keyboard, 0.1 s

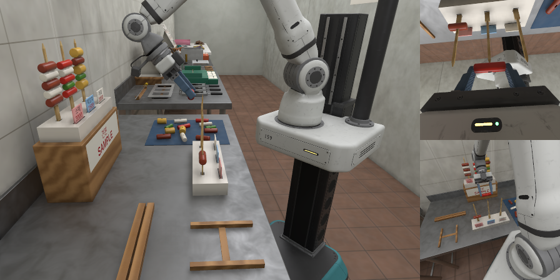R -54 190 806, 64 77 3, -6 1 100, 61. Base. Camera 451, 1 39 92, 100 -1 0

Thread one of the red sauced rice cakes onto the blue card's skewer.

> d4 w1 x8
